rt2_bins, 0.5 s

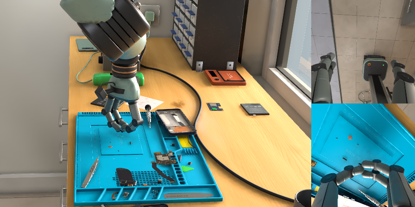R 353 -510 17, -1 -1 -100, 77 64 -1, 0, tips 0 -7 129, 12 5 131, -12 4 130. L 544 237 141, 0 0 -100, 0 -100 0, 126, tips 0 75 145, 12 -74 147, -12 -74 147. Camera -802 -389 577, 91 -16 -38, -15 -99 6

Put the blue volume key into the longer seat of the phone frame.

0 136 91 138 128 128 126 255 128 128 128 128 128 128 128 128 128 128 128 128 128 128 128 0 128 128 128 128 128 128 128 128 128
